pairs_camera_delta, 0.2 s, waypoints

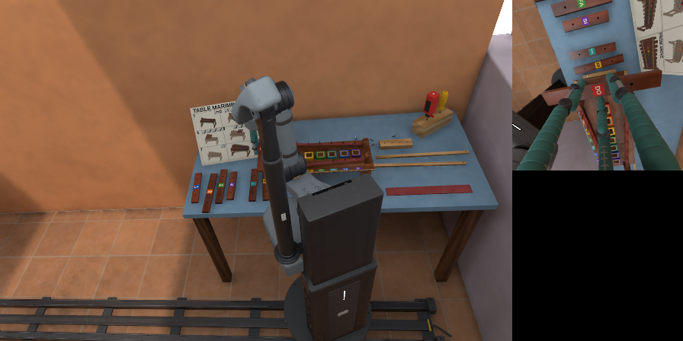R 17 -101 1581, 11 67 74, -45 -63 64, 49. Base. Camera 1329, -15 -67 -73

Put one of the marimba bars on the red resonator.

position x=+86 y=-4 z=-15 rotation rx=-0.3 ry=+1.7 rz=-0.6 grip=-9
